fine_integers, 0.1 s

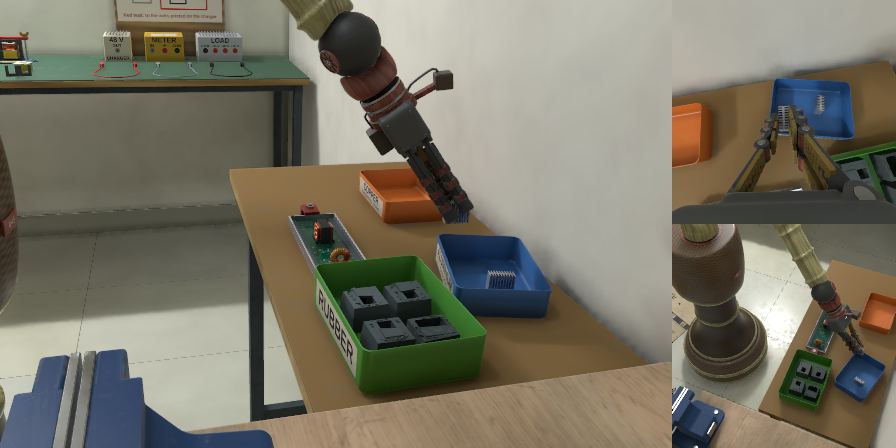R 882 -155 112, 59 -1 -80, -1 -100 0, 14. Camera 580 -1003 451, 14 91 -40, 99 -13 4
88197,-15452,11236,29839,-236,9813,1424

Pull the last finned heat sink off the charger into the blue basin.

91824,-17987,9717,29200,-1636,10439,41
